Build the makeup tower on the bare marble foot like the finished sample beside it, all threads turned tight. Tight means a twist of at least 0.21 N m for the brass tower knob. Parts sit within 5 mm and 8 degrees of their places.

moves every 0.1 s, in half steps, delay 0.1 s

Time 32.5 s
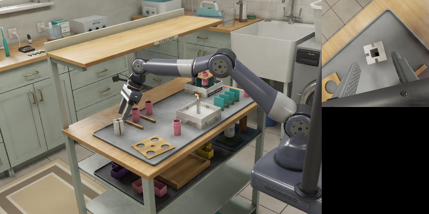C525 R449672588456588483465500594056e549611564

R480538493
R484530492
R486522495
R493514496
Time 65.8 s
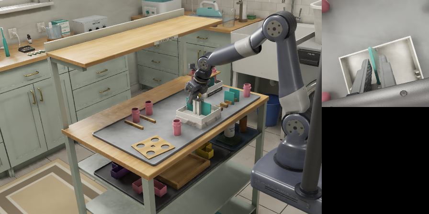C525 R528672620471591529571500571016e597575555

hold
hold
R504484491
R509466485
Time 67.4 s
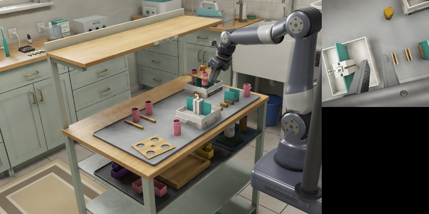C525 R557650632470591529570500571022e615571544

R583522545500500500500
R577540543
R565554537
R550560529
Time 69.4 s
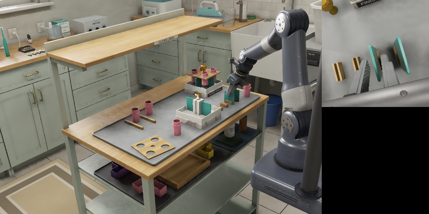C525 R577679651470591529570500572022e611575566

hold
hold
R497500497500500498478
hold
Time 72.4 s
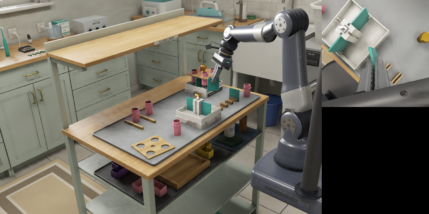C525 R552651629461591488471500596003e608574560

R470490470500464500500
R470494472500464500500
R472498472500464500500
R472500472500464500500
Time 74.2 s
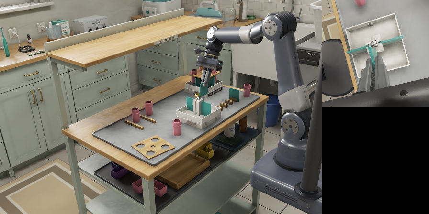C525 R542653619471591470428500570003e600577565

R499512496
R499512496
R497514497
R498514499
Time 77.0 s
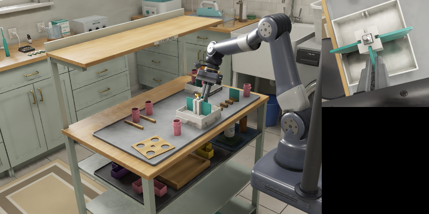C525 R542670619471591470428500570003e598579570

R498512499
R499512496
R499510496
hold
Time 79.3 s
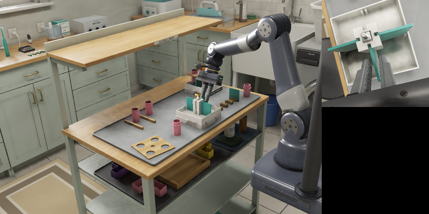C525 R544668620471591471429500570016e599579570

R526452520500512500500
R531464525500524500500
R533482525500532500500
R535492524500538498500
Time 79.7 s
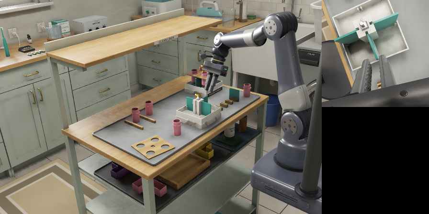C525 R550660626467591476441500581016e604577567

R535496524500538498506
R535500524500538500500
R535500524500538500500
R535504524500538500500
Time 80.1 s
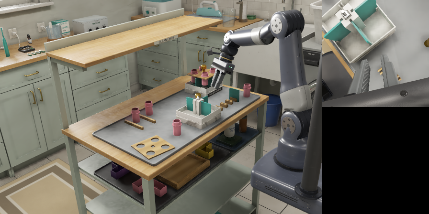C525 R558659632461591486467500594022e608575564

R535506526500538500500
R535510524500536500500
R535510524502536500500
R535508524502538500500
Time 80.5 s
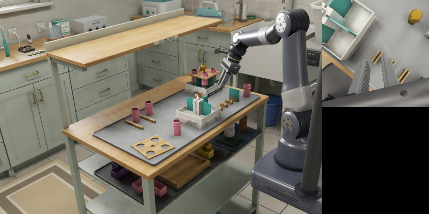C525 R566661638459591498495500600022e611574562

R535508524500538498500
R535510524500538498500
R535510524500538500500
R537508524500538500500
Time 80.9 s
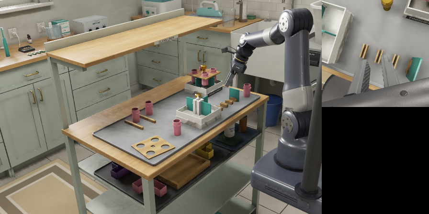C525 R574662644460591510524500597022e614573560

R537508524500536500500
R537508524500538500500
R537510524502538500500
R537510524501538498500
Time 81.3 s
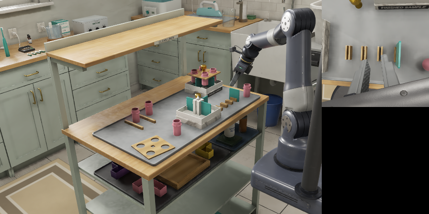C525 R583664650464591521551500586022e615573560

R535508524500536498500
R530508519500528500500
R522506513500522500500
R511504503
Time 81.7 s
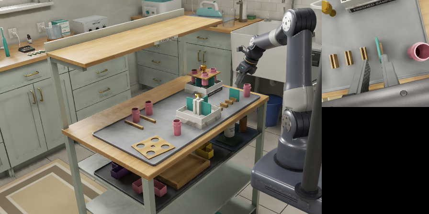C525 R589665654470591528569501573022e616573560

R502502500
hold
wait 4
R495502497
hold
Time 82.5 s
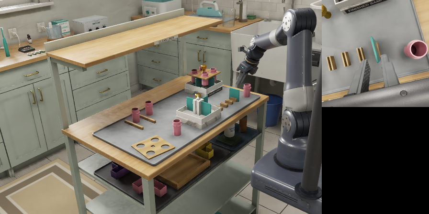C525 R590665655470591528569500572022e616573560

hold
hold
R493514504500502500500
R487530507
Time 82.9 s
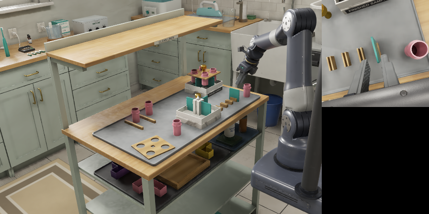C525 R589666655470591528570500572022e616574561

R484542510
R484546512
R484542512
R487536507
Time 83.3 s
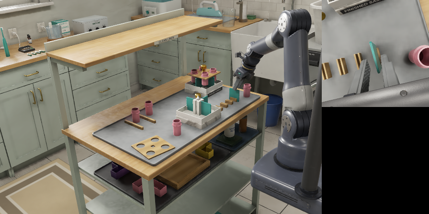C525 R586675658470591528570501572022e614576568

R489528505
R491522504
hold
R498504499
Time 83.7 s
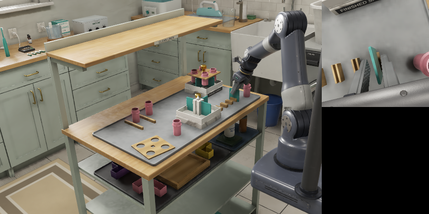C525 R585680659470591528570500572022e613577572

R498500499500500500478
hold
hold
R499502496
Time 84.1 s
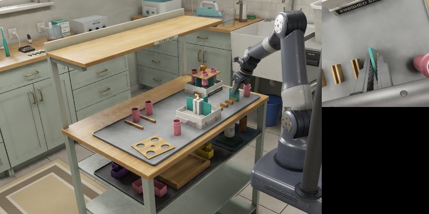C525 R585680659470591528570501572003e613577572

hold
hold
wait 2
R499482496
R497458497
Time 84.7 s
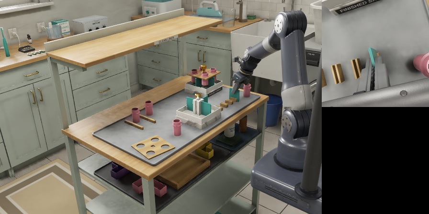C525 R585680659470591528570501572003e613577571

R492440492502504500500
R484432485500510500500
R471422474500520500500
R460420465500530500500
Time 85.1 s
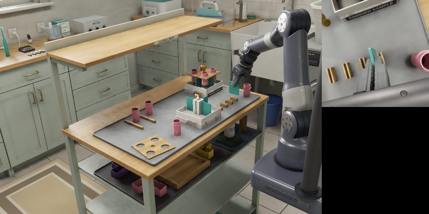C525 R583666657472591530574500568003e614574561

R453416458500536500500
R451422459500536500500
R450436457500536500500
R450454455498538500500
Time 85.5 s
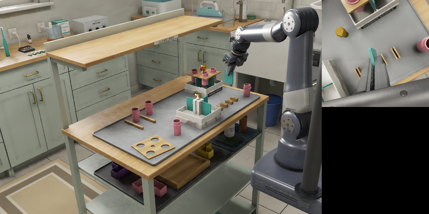C525 R573648649481591537589500546003e614571549

R450470455498538500500
R450482455500538500500
R452492454500538500500
R452500454498538500500
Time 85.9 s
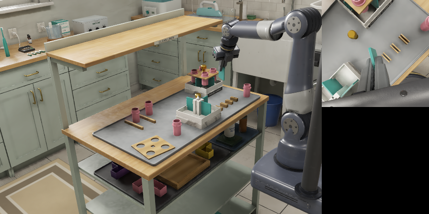C525 R563641640492591541598499520003e613571546

R452504454498538500500
R452504454498538500500
R452502456500538500500
R452504454500538500500
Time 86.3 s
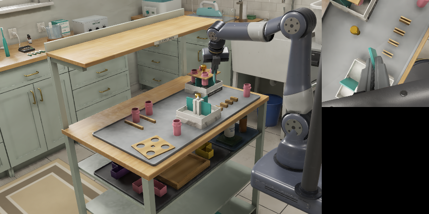C525 R553641630504591541600499491003e608572547

R451504452500538500500
R453504454500536500500
R453504454498536500500
R451504452498538500500
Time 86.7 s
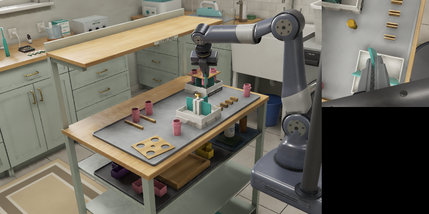C525 R543641620516591539593499464003e599574550

R451510452500538500500
R451520452500536500500
R456534455500534500500
R464544464500528500500
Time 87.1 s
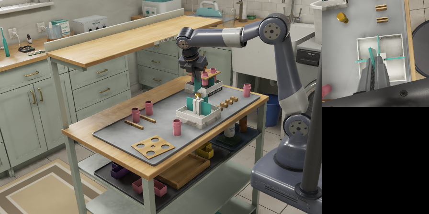C525 R533644610526591533579499439003e588577552

R476544477500518502500
R487538489500508502500
R497522495
hold
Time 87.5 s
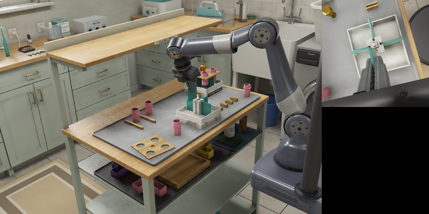C525 R529652606530591530572500430003e583580553

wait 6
R500500498
hold
R500502498
hold
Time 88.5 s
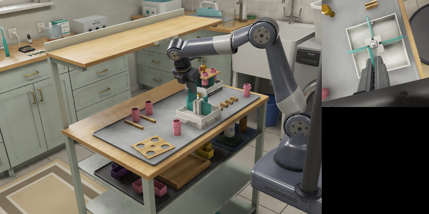C525 R529653606529591530572500431003e583579553

R500504498
R500506498
R500510498498502500500
R500512498
R500512498
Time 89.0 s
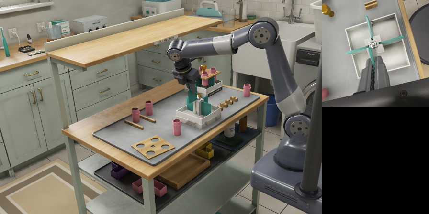C525 R529654606529591529571500430003e583580553

R500512498
R498512499
R498512499
R497512497
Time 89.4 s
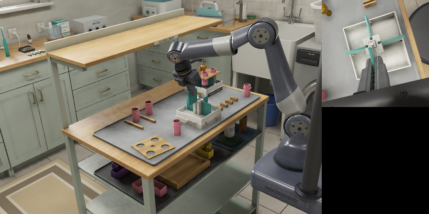C525 R529656606529591529571500430003e583580553

R499512496
R500512498
R500512498
R498512499
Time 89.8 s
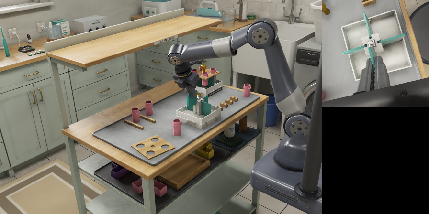C525 R530658606529591529571500430003e582580553

R498512499
R498512499
R500512498
R500512498
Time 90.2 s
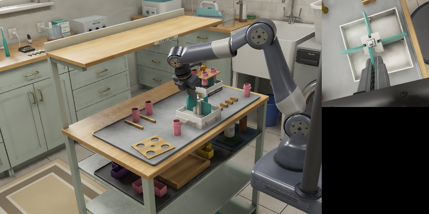C525 R529661606529591529571500430003e581581554

R500512498
R498512499
R498512499
R500512498
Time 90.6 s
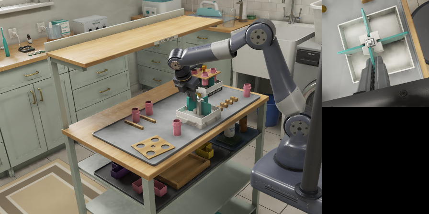C525 R529663606529591529571499430003e581581554

R500512498
R499512496
R498512499
R498512499
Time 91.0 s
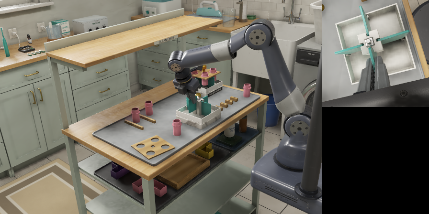C525 R530665606529591529571500430003e580581554

R500512498
R500514498
R500512498
R498512499
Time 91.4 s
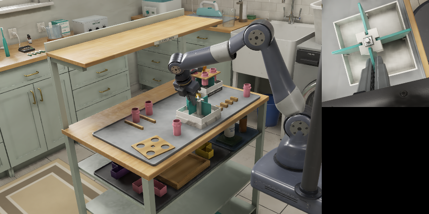C525 R530668606529591529571499430003e579582555

R498512499
R500512498
R500512498
R500512498
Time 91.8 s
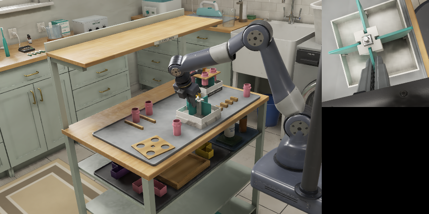C525 R530670606529591529571500430003e579582555

R500512498
R500510498
hold
hold
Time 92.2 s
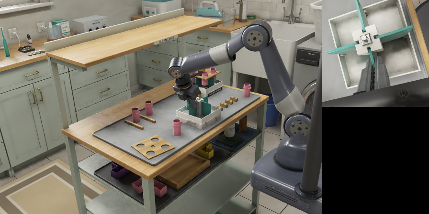C525 R530672606529591529571500430003e578582555

R500502498
R500502498500500500500
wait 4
R498502499500500500513
hold
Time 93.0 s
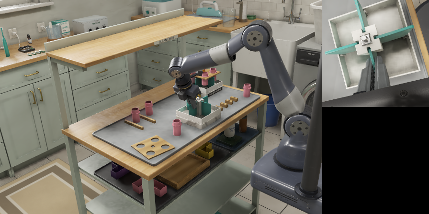C525 R530672606529591530571500430008e578582555

hold
hold
hold
hold
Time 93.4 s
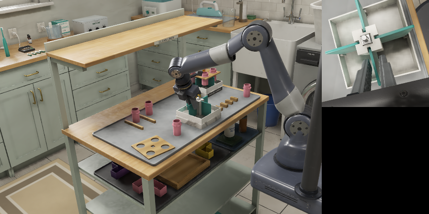C525 R530672606529591529571500430016e578582555

R494482491
R486464485500498500500
R481454480500494500500
R475456475498490499500
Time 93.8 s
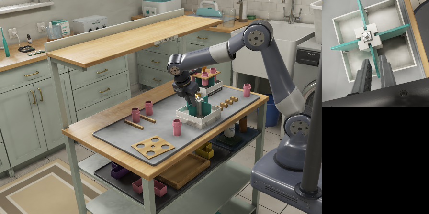C525 R527665604528591530573500431016e579581553

R474470471498480499500
R475490473498470499500
R475498473496464499500
R475502473496464499500
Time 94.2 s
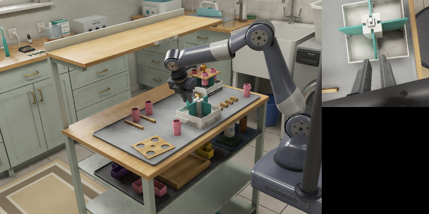C525 R522661598523592533585497448016e580580550

R475504473496464499500
R475504473496464499500
R475506473496466499500
R472508472496464499540
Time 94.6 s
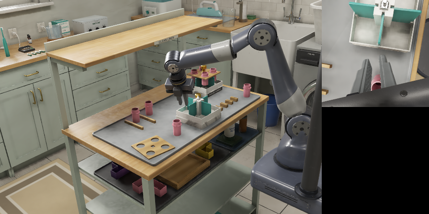C525 R517661593515593535596495473016e581580548

R472508472496464499540
R474508471496464499540
R474512471496464499540
R474512471496464499540
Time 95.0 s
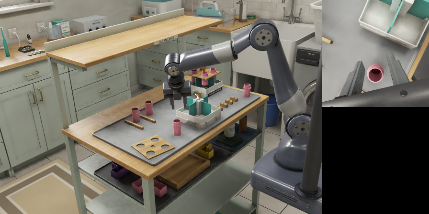C525 R511663587506594535600494501049e581579546

R475512473496466499540
R474512471496466499533
R474514471496464499500
R477514473496464499500
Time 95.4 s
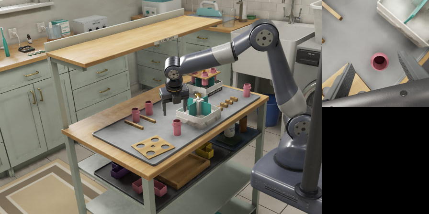C525 R506665581497595532596493527085e581580544

R477514473496464499500
R474512471496464499500
R474512471496464499500
R476512471496464499500
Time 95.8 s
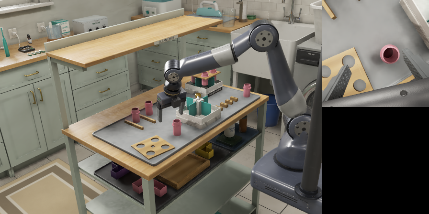C525 R501668575490596527585494553091e580580543

R477512473496466499500
R477512473496464499500
R477512473496464499500
R478512470496464499500
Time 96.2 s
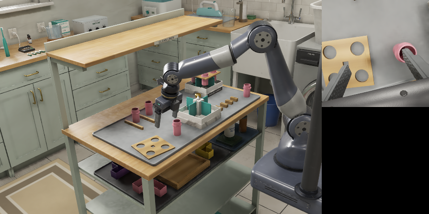C525 R497670569485597520567495574091e578581543

R476514469496464499500
R476514471496464499500
R476514471496466499500
R476512469496466499500
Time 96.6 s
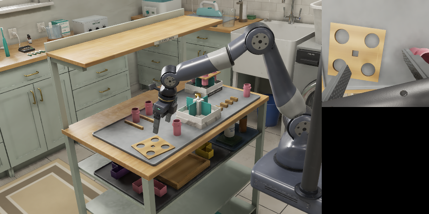C525 R492673563481597512545497589091e575582543

R476512469496464499500
R478512470496466499500
R481512474496472499500
R485508481496480499500
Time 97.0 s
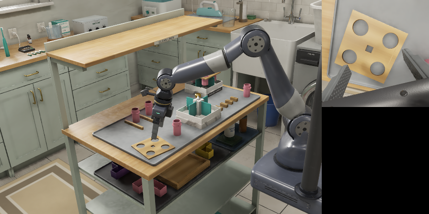C525 R487675557480598504522500598091e572584542

R491506490498490500500
R497504495500496500500
hold
hold
